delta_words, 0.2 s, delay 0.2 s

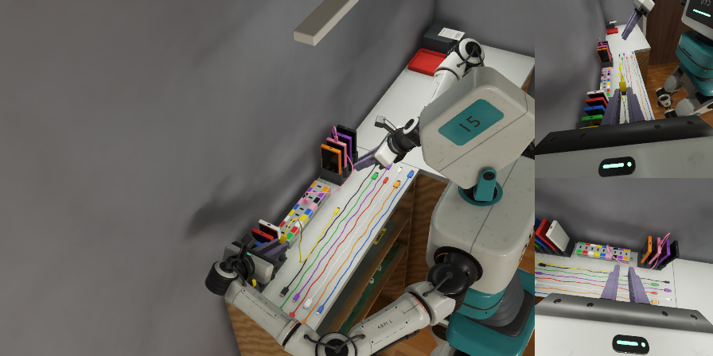R 141 1302 1265, -54 76 36, 55 0 83, 20. L -104 1273 958, 47 53 71, 83 1 -56, 15. Base. Camera 1544, -8 72 69, 99 11 0

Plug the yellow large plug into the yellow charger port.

R left 14 up 5 near 46 tipaway 0 open 5 L right 79 down 45 away 76 tipaway 18 tipright 12 close 15 B500500500
